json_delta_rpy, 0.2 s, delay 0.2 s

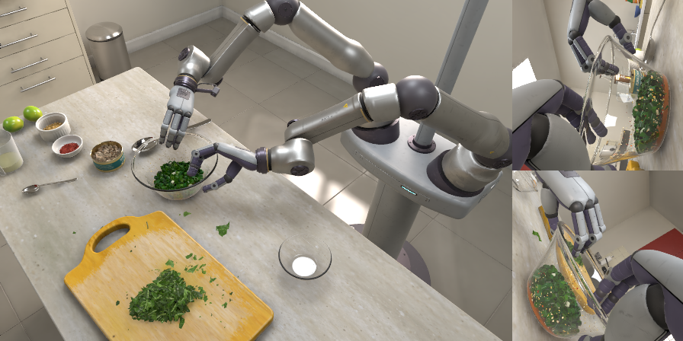R 662 -377 78, 60 17 -78, 45 74 50, 35, tips 17 26 137, 25 77 137, 6 78 138, -14 79 134. L 689 -213 78, 85 -18 -50, -12 85 -51, 36, tips 16 -26 137, 25 -77 138, 5 -78 137, -14 -78 134. Camera 1040 409 831, -45 -53 -72, -76 65 0

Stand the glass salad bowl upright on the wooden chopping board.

{"right": {"grip": 0.25, "thumb": {"thumb_x": -0.1, "thumb_y": 2.7, "thumb_z": 0.0}, "index": {"index_x": 0.0, "index_y": -1.6, "index_z": 0.0}, "middle": {"middle_x": 0.0, "middle_y": -2.5, "middle_z": 0.0}, "ring": {"ring_x": 0.7, "ring_y": -2.9, "ring_z": 0.0}}, "left": {"grip": 0.25, "thumb": {"thumb_x": 0.0, "thumb_y": -2.7, "thumb_z": 0.0}, "index": {"index_x": 0.0, "index_y": 2.1, "index_z": 0.0}, "middle": {"middle_x": 0.0, "middle_y": 2.0, "middle_z": 0.0}, "ring": {"ring_x": 0.1, "ring_y": 2.5, "ring_z": 0.0}}}
